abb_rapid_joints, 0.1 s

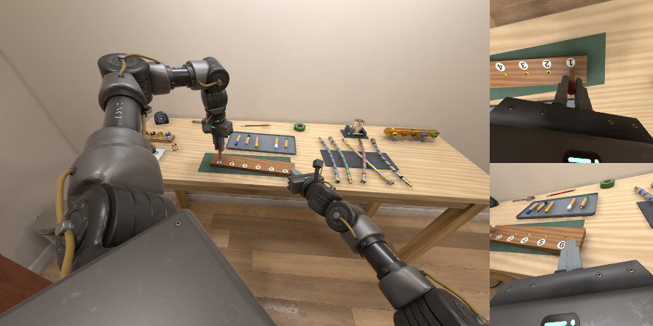R joints 60 -21 -80 49 -10 -14 -122, 592 353 33, 45 83 -33, 88 -47 0, 0. L joints 129 71 -136 87 -83 12 124, 430 612 82, 0 0 -100, -37 93 0, 13. Torso joints 649. Camera 103 64 535, 49 58 -65, 76 -64 0
T_ROB_R: MoveAbsJ [59.9,-20.8,-79.6,48.9,-9.7,-13.9,-122.3], vmax, fine, tool0;
T_ROB_R: g_MoveTo 0.0;
T_ROB_L: MoveAbsJ [129.1,70.9,-135.7,87.5,-82.5,12.4,124.3], vmax, fine, tool0;
T_ROB_L: g_MoveTo 13.1;
Set_torso [649.5];

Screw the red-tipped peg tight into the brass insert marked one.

T_ROB_R: MoveAbsJ [59.8,-21.2,-79.7,47.6,-10.4,-13.7,-122.2], vmax, fine, tool0;
T_ROB_L: MoveAbsJ [130.2,70.1,-138.5,87.4,-80.8,13.2,96.1], vmax, fine, tool0;
T_ROB_L: g_MoveTo 8.2;
